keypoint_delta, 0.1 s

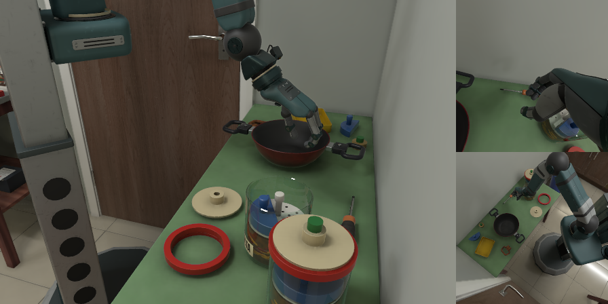R 160 355 724, 21 96 19, 69 0 -72, 26, tips 15 27 124, 24 67 125, 6 68 125. Base. Camera 531, 0 48 88, 100 0 0

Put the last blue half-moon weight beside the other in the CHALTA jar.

R528509546497499507508497506t500500500i500500500m500500500 B500500500
